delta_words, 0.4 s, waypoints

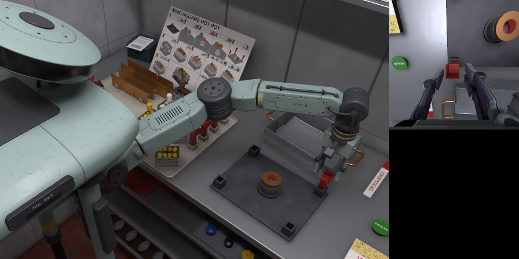R 430 826 764, 1 100 0, -75 0 66, 46. Base. Camera 945, 3 66 75, 100 -4 0

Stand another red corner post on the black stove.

R left 88 up 32 away 46 tipaway 0 B500500500
